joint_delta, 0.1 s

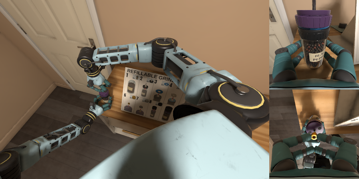R joints 76 25 -87 85 -100 85 23, 493 -67 1047, -3 4 -100, -80 -60 0, 9, tips 19 -13 109, 19 13 108, -19 7 108, -19 -6 108. L joints 56 17 -120 65 79 37 83, 496 -75 929, 48 -86 -17, -88 -48 0, 49, tips 19 32 131, 19 -33 131, -19 -34 131, -19 33 131. Torso joints 868. Base. Head -35 57. Camera 111 -40 1554, 45 -31 -84, -57 -82 0

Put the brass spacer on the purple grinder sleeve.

R487494493502492487509491t500502499i500496498m500498499r500501499 L498497498495498503505485t500468490i499550473m499551473r499450472 B500500500 E501500
